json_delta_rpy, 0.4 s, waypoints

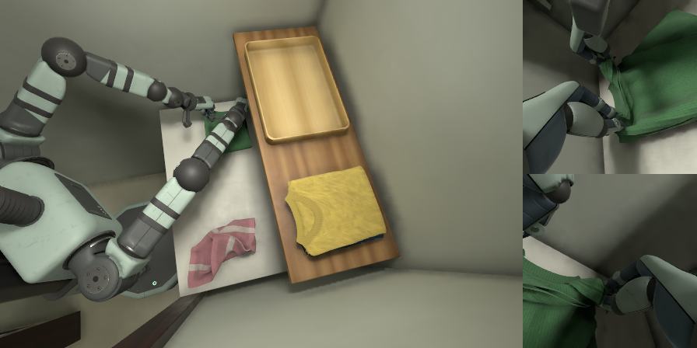R 724 3 54, 23 12 -97, 85 45 25, 1, tips 11 29 105, 18 41 105, 4 45 106, -11 38 102. L 618 77 51, 8 -2 -100, -96 28 -8, 0, tips 11 -32 105, 14 -44 106, 4 -44 106, -11 -38 103. Base. Camera 301 -398 965, 30 15 -94, 69 -72 10

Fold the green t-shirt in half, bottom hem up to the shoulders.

{"right": {"position": {"x": 0.4, "y": 1.6, "z": -9.3}, "grip": 0.00, "thumb": {"thumb_x": 3.9, "thumb_y": 23.4, "thumb_z": -9.1}, "index": {"index_x": -2.5, "index_y": -13.5, "index_z": -5.8}, "middle": {"middle_x": -0.1, "middle_y": -7.9, "middle_z": -4.1}, "ring": {"ring_x": 0.1, "ring_y": -0.4, "ring_z": -0.1}}, "left": {"position": {"x": 0.0, "y": 2.4, "z": -9.5}, "rotation": {"roll": 0.0, "pitch": 0.6, "yaw": 0.8}, "thumb": {"thumb_x": 3.6, "thumb_y": -24.8, "thumb_z": -10.7}, "index": {"index_x": 1.9, "index_y": 14.2, "index_z": -5.7}, "middle": {"middle_x": 0.4, "middle_y": 6.8, "middle_z": -3.6}, "ring": {"ring_x": 0.0, "ring_y": -0.7, "ring_z": -0.1}}, "base": {"forward": 0.0, "left": -0.1, "turn_left": 0.0}}
